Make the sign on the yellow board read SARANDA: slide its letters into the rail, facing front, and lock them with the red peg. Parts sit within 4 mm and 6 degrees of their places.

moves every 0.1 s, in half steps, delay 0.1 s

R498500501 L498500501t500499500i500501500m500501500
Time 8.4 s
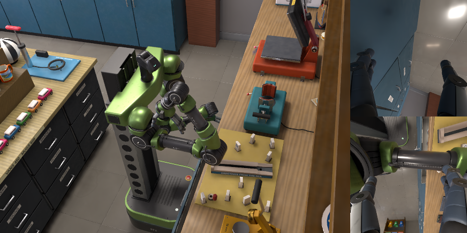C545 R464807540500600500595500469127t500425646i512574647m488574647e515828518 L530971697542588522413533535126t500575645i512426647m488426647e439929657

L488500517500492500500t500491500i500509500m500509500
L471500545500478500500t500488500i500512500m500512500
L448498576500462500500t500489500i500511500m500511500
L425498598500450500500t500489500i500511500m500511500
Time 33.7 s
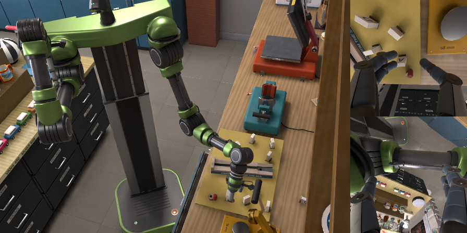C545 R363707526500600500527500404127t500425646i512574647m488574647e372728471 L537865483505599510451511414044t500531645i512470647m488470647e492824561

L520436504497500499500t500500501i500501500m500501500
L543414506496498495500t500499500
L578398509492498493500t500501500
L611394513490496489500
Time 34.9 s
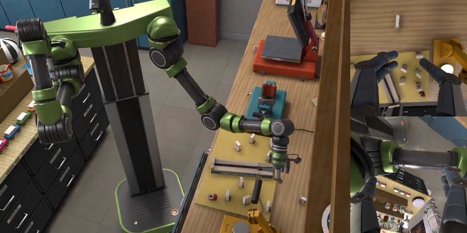C545 R363707526500600500527500404127t500425646i512574647m488574647e372728471 L591837487521597492452503412042t500531645i512471647m488471647e518808555

L632498516487506486500
L618498514489506487500
L583498511491506491500
L550496507494504492500
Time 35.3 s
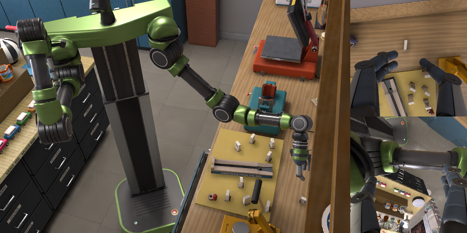C545 R364707526500600500527500404127t500425646i512574647m488574647e372728471 L614837489527595485449501414042t500531645i512471647m488471647e532797556

L520496504
hold
hold
hold
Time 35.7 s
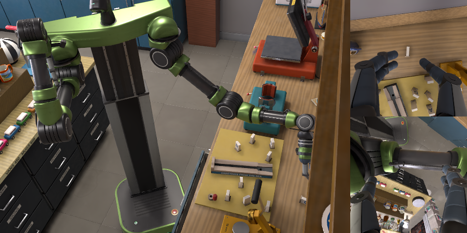C545 R363707526500600500527500404127t500425646i512574647m488574647e372728471 L619836489529594482448500415042t500531645i512471647m488471647e536792556

hold
hold
R496506502e502510499 L496504502e503500496
R496516502e502522499 L496514502e503512496
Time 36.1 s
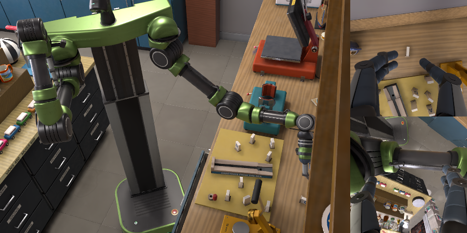C545 R363707526500600500527500404127t500425646i512574647m488574647e372728471 L619837489530594482448500415042t500531645i512471647m488471647e536792556

R495530503e502536499 L496528502e503526496
R495544503e502548499 L496542502e503538496
R496556502e502560499 L498552501e503544496
R496560502e504566498 L498558501e501548497
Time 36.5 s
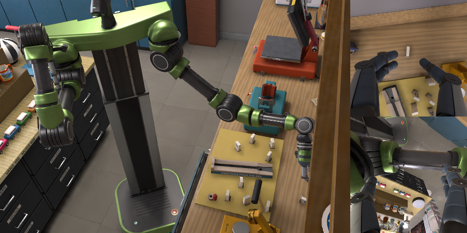C545 R363713526500600500527500404127t500425646i512574647m488574647e372732471 L619842489530594482448500415042t500531645i512471647m488471647e536796556

R496558502e504562498 L496554502e501548497
R496550502e502554499 L496546502e501546497
R495548503e502552499 L496544502e501544497
R495546503e503550501 L496542502e503544496
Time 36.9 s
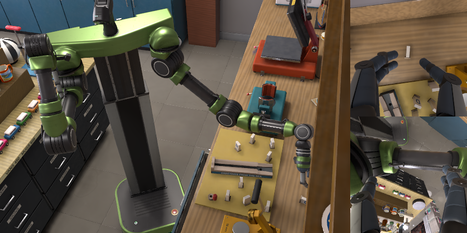C545 R363723526500600500527500404127t500425646i512574647m488574647e372742471 L619852489530594482448500415042t500531645i512471647m488471647e535805556

R496548502e503552501 L496546502e503544496
R496546502e504552500 L496544502e503544496
R496546502e503550501 L498544501e503542496
R497546504e503552501 L498544501e503544496
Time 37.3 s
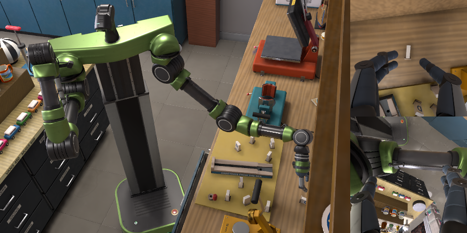C545 R363731526500600500527500404127t500425646i512574647m488574647e372751471 L619861489530594482448500415042t500531645i512471647m488471647e535813556

R497548504e503552501 L497546504e503546496
R496548502e503554501 L497546504e501546497
R496548502e502552499 L496544502e501544497
R496546502e502550499 L496542502e503542496
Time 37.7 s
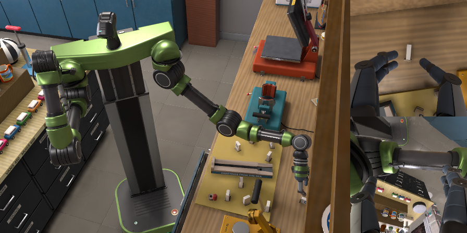C545 R363740526500600500527500404127t500425646i512574647m488574647e372759471 L619869489530594482448500415042t500531645i512471647m488471647e535822556

R495544503e502548499 L496540502e503542496
R495546503e502550499 L496542502e503542496
R496544502e502548499 L498542501e503542496
R496538502e503544501 L498536501e503542496
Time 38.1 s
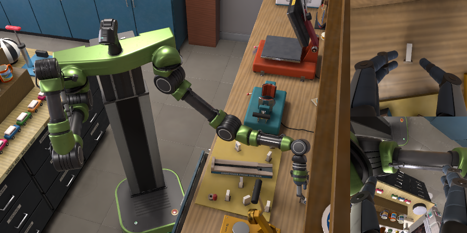C545 R363748526500600500527500404127t500425646i512574647m488574647e372767471 L619877489530594482448500415042t500531645i512471647m488471647e535830556

R496526502e503532501 L498524501e503536496
hold
hold
hold
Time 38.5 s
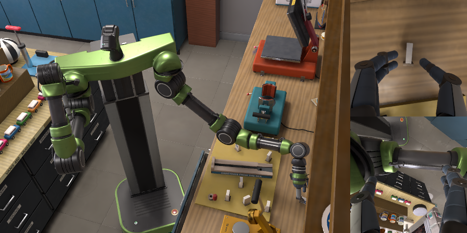C545 R363752526500600500527500404127t500425646i512574647m488574647e372773471 L619881489530594482448500415042t500531645i512471647m488471647e536837556

hold
hold
hold
L500510500t500495500i500505500m500505500
L504522498501498502500
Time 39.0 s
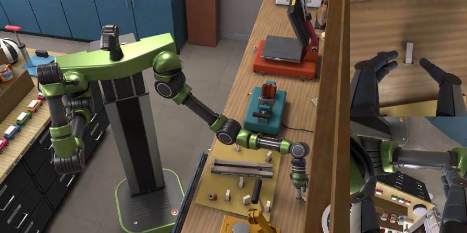C545 R363752526500600500527500404127t500425646i512574647m488574647e372773471 L619882489530594482448500415042t500531645i512471647m488471647e536837556

L507534497t500495500i500505500m500505500
L511540495t500495500i500505500m500505500
L508538494t500495500i500505500m500505500
L506530495t500495500i500505500m500505500
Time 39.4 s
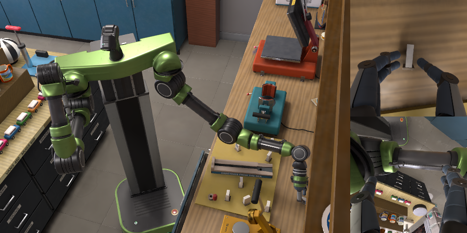C545 R363752526500600500527500404127t500425646i512574647m488574647e372773471 L620887489529594483449500414031t500525645i512477647m488476647e537834555

Lt500495500i500505500m500505500
L500504500t500495500i500505500m500505500
Lt500495500i500505500m500505500
Lt500495500i500505500m500505500
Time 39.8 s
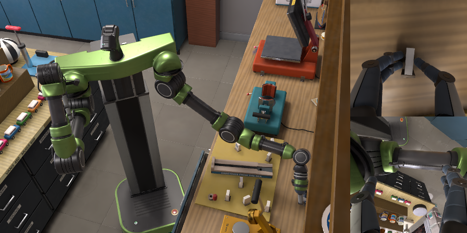C545 R363752526500600500527500404127t500425646i512574647m488574647e372773471 L622891488529594483449500414019t500519645i512482647m488482647e539831554

Lt500495500i500505500m500505500
Lt500495500i500505500m500505500
Lt500497499i500502499m500502499
Lt500491496i500507497m500507497
Lt500485493i500511495m500512495
